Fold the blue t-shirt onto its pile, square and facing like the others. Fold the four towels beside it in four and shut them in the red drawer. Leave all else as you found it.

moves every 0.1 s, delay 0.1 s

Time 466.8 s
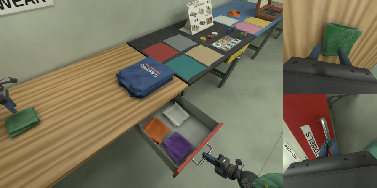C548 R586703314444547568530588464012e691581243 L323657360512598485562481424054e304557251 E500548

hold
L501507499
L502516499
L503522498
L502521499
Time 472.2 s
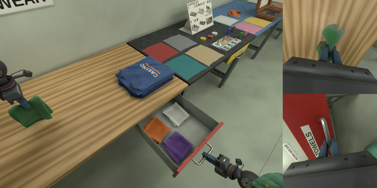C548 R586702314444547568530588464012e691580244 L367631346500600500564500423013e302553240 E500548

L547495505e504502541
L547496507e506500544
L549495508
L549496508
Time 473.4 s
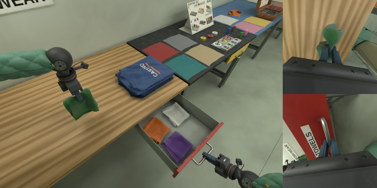C548 R586702313444547568530588464012e690580243 L427627355500600500564500423013e317555294 E500548

L548499504e533503549
L547499504e533503546
L548499503e535504545
L548500501e536504543
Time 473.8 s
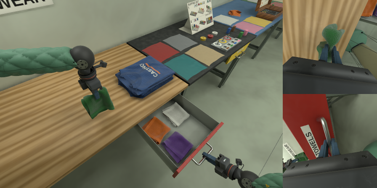C548 R585702313444547568530588464012e690580243 L446627357500600500564500423013e329557313 E500548

L548500501
L547501501
L547501501
L548501500500500499500
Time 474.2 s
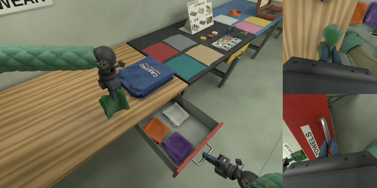C548 R585702313444547568530588464012e690580243 L466628358500600500564500423013e344559330 E500548

L548501500e544504534
L548503499
L547502499500500500500
L547503499500500499500
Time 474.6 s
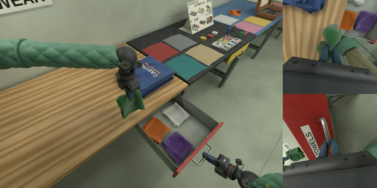C548 R585702313444547568530588464012e690580243 L486629358500600499564499423013e362560343 E500548

L547503499e547506525
L547504498500500499500
L546503498
L546504497499500499500
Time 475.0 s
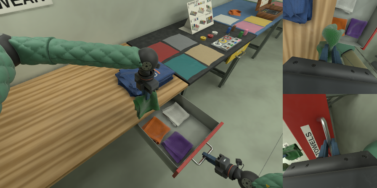C548 R585702313443547568530588464012e690580242 L506630358501600499564498423013e380563354 E500548

L547504497
L546504497e547508514
L548504497500500499500e549507513
L549505497e551508511
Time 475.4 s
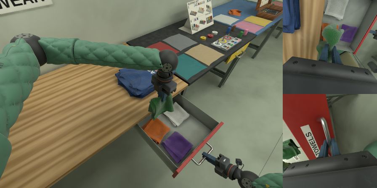C548 R584702313443547568530588464012e689580242 L525633357502600497564497423013e399567360 E500548

L551507495499500499500e553512509
L553507495e555512507
L554509495499500498500e555511505
L552510495
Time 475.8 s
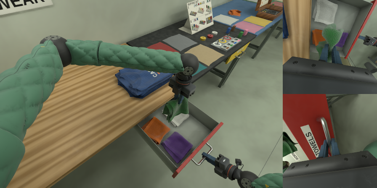C548 R584703313443547568530588464012e689580243 L547637356502600496564495423013e420571364 E500548

L549511494499501498500
L546514494499501498500
L541515494498500497500
L535517494498500497500
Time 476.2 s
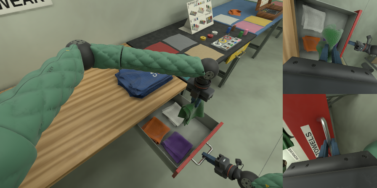C548 R584702313443547568530588464012e689580242 L567642354504600494563492423013e439575364 E500548

L528519494497500497500
L523525494495500495500e520525492
L518532494493500493500e511530491
L513541495491500491500
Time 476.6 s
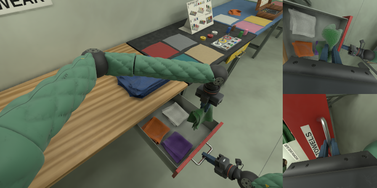C548 R584702313443547568530588464012e688580243 L580651352509599489563486424013e449584362 E500548

L510545496489500490500
L506540497489499491500
L503529497492500493500
L501515498496500496500
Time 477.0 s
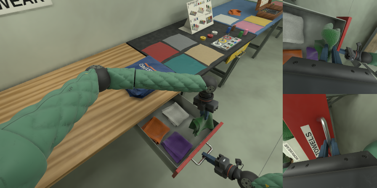C548 R584702313443547568530588464012e689580242 L585668350520595475560468427013e448600356 E500548

hold
hold
hold
L499498499
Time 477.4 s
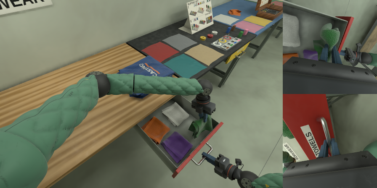C548 R584702313443547568530588464012e689580242 L586672350523593472559463428013e448605355 E500548

hold
L497498499499500499500
hold
hold
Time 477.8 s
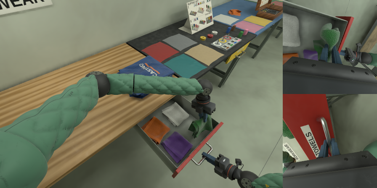C548 R584702313443547568530588464012e689580242 L585672350523593471559463428013e447605355 E500548

hold
hold
hold
hold
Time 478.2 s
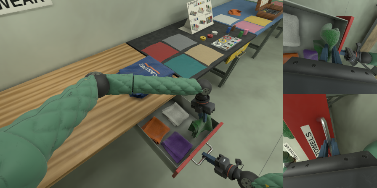C548 R584702313443547568530588464012e689580242 L585672350524593471559462429013e447605354 E500548

hold
hold
hold
hold
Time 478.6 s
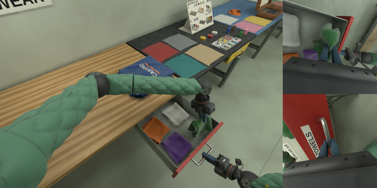C548 R584702313443547568530588464012e689580242 L585672350524593471559462429013e447605354 E500548

hold
hold
hold
hold
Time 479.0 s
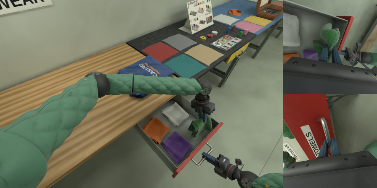C548 R584702313443547568530588464012e689580242 L585672350524593471559462429013e447605354 E500548

hold
hold
hold
hold
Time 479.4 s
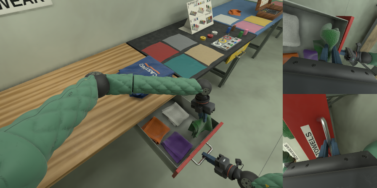C548 R584702313443547568530588464012e689580242 L585672350524593471559462429013e447605354 E500548

hold
hold
hold
hold
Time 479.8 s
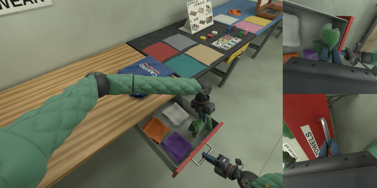C548 R584702313443547568530588464012e689580242 L585672350524593471559462429013e447605354 E500548

hold
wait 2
L499498496497500497500
L498499493494500495500
L496500492492500493500
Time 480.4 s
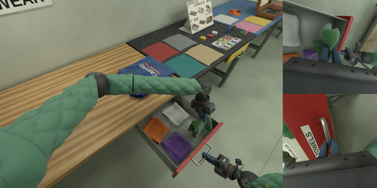C548 R584702313443547568530588464012e688580242 L585672350525592470559461429013e446606354 E500548

L495500492491500491500
L496502495491500492500
L496504499492500494500e496515492
L495507504494500495500
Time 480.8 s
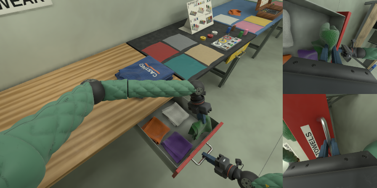C548 R584702313443547568530588464012e689580242 L584673347534585459554447435013e440614351 E500548

L492511508496500496500
L491512509497500497500
L491511511
L491509512500500500500
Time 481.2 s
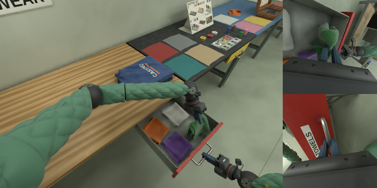C548 R584702313443547568530588464012e689580243 L581678350538580454551440438013e438618348 E500548

L492508512501500501500
L492507513502500501500
L493507513502500502500
L492507513503500502500
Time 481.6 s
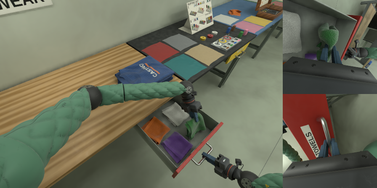C548 R584702313443547568530588464012e689580242 L578682356537581455552441438013e437619348 E500548

L493507513503500502500
L492508513503500502500
L492508512503500502500
L492509512503500503500e507495503
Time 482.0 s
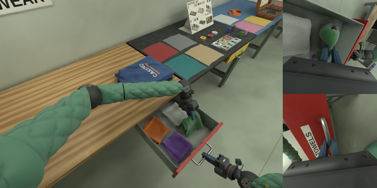C548 R584702313443547568530588464012e689580242 L576686361535584458553445436013e437618348 E500548

L493508511504500503500
L495506509504500502500
L495504506503500502500
L497502503
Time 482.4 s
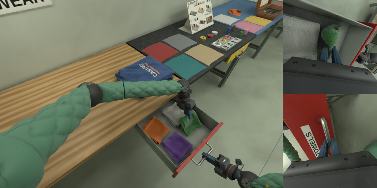C548 R584702313443547568530588464012e689580242 L573689366532587462555450433013e437616350 E500548

hold
L499499499
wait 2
L499500499
L499503499
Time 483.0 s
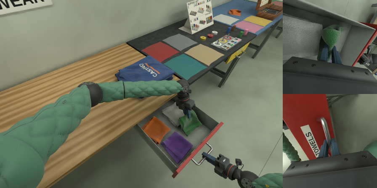C548 R584702313443547568530588464012e689580242 L572690367531588463556452433013e437616350 E500548

L500505499
L500507499
L500507499
L499507498
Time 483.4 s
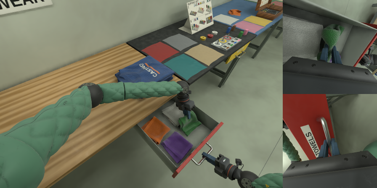C548 R584702313443547568530588464012e689580242 L573693367531587463556452433013e438617349 E500548

L500506498
L500507498
L501507498
L501507497
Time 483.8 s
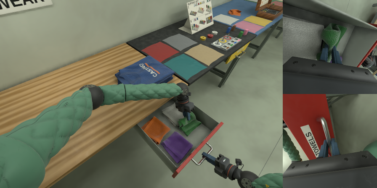C548 R584702313443547568530588464012e689580242 L573696366531587463556451433013e439619348 E500548

L502506495500500499500
L502506494
L502504495
L501502497500500500500
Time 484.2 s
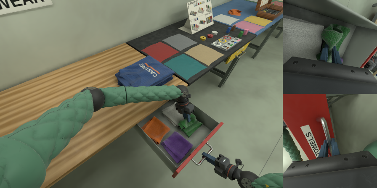C548 R584702313443547568530588464012e689580242 L574700365532587462556451433013e440621347 E500548

hold
hold
hold
L500493499
L500487498502500501500e505491505
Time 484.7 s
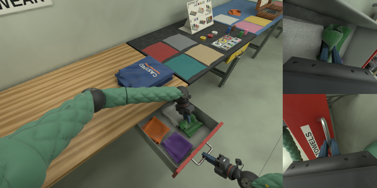C548 R584702313443547568530588464012e689580242 L574700364532587462556451433013e440622346 E500548

L500480498504500503500
L500476498504500504500
L500475496504501504500
L501475496505501504500
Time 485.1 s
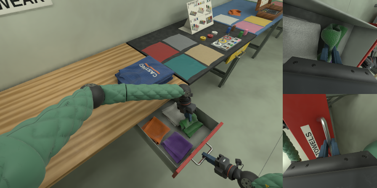C548 R584702313443547568530588464012e689580242 L575694364529589465557455431013e440617349 E500548

L502475495506500504500
L502474494506500505500e510479510
L503474493506500505500e512478510
L504474492506500505500
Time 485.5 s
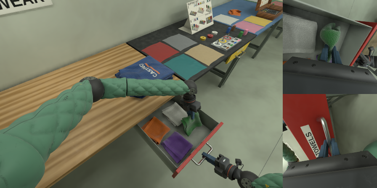C548 R584702313443547568530588464012e689580242 L575684362523593472559463428013e440609353 E500548

L504477490506500505500
L505478489506500505500
L506482488506500505500
L507485486505500505500
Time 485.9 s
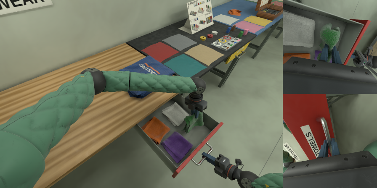C548 R584702313443547568530588464012e689580242 L578675359517596480562474426013e444601356 E500548

L508487481505501504500
L509489480504500504500
L510492479504500503500e521493500
L512495479503500502500e521495499
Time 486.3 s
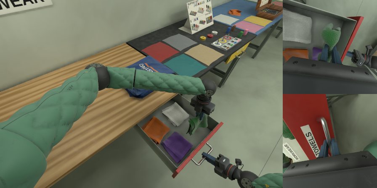C548 R584702313443547568530588464012e689580243 L581670352511598486563482424013e450596358 E500548

L512498479e520500497
L512500479501500501500e520503496
L509501483
L506501488
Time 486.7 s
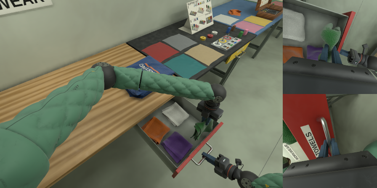C548 R584702313443547568530588464012e688580243 L586670344509599489563485424013e456595357 E500548

L503499493
L501499497
hold
hold
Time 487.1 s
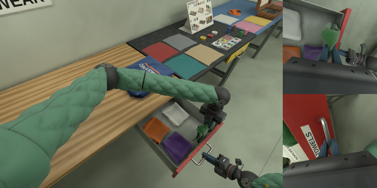C548 R584702313443547568530588464012e688580243 L588670341509599489563486424013e458596357 E500548

hold
hold
hold
hold
hold
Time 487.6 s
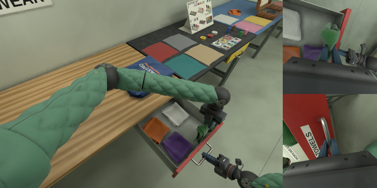C548 R584702313443547568530588464012e688580243 L588670341509599489563486424013e459596357 E500548

L499502500500500499500
L498506501498500498500
L498510502496500496500
L498511503495500495500
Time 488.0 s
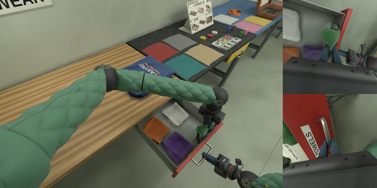C548 R584702313443547568530588464012e688580243 L588672341511599487563483424013e457597356 E500548

L496512505494500495500
L495510507494500495500
L494509509494500494500
L493508509494500494500
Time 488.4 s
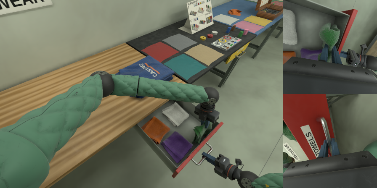C548 R584702313443547568530588464012e689580242 L587677344518596479561472426013e452604354 E500548

L492509510493500494500
L493508510494500495500
L494508509495500495500
L493509510496500496500e495510495
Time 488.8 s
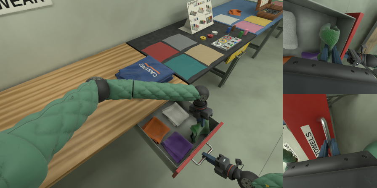C548 R584702313443547568530588464012e689580242 L584681348525592470559461429013e447610352 E500548

L493509509496500496500
L494508509496500496500
L494509509496500497500
L493509510496500497500
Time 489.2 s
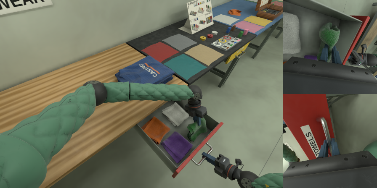C548 R584702313443547568530588464012e689580243 L582686352529589465557454432013e443614350 E500548

L493509509497500497500
L493509509497500497500
L493509510
L493509509498500498500
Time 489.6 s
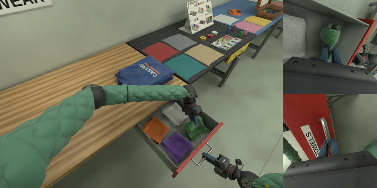C548 R584702313443547568530588464012e689580242 L579690357532586461555449434013e441618348 E500548

L493510509498500498500
L493510508498500498500
L494507506498500498500
L495505505
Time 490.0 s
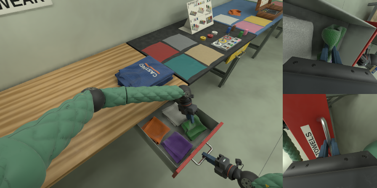C548 R584702313443547568530588464012e689580242 L577695361534585459554447435013e440621346 E500548

hold
hold
hold
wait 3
L498499501
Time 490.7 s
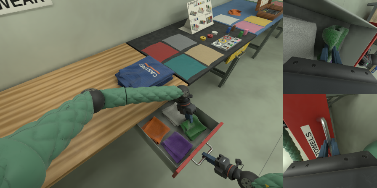C548 R584702313443547568530588464012e689580242 L576696362535584458554446435013e439622346 E500548

L497501502
L496503504500500500500
L496504504501500501500
L495504504e507497502
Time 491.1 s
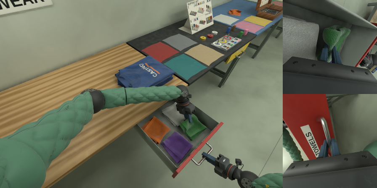C548 R584702313443547568530588464012e689580242 L575697363534584459554446435013e439623346 E500548

L496504504501500501500e507497501
L495505504502500501500
L496506503
L496506503502500501500
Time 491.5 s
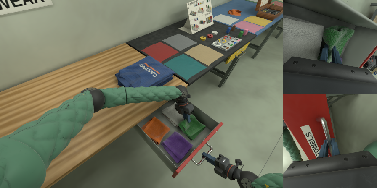C548 R584702313443547568530588464012e689580242 L574700365533586461555449434013e440622346 E500548

L497506503502500501500
L498504502502500501500
L498503501501500501500
hold
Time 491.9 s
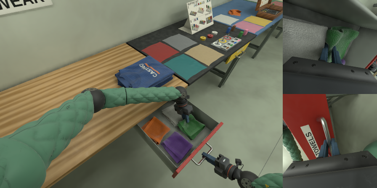C548 R584702313443547568530588464012e689580243 L573703366531587462556451433013e440622346 E500548

hold
L499499499
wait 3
L500500498
L501501497
L502502496
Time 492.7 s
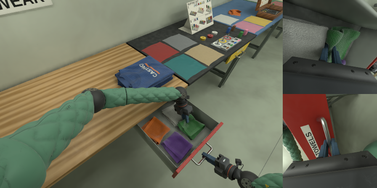C548 R584702313443547568530588464012e689580243 L573704366531587462556451433013e440622346 E500548

L503502496
L503502495499500499500
L503501494
L503501494499500499500
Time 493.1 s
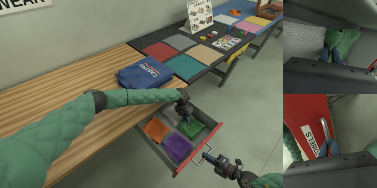C548 R584702313443547568530588464012e689580243 L574705365532587462556450433013e441623345 E500548

L504500493499500499500
L504500493499500499500
L504500493499500498500
L503500495
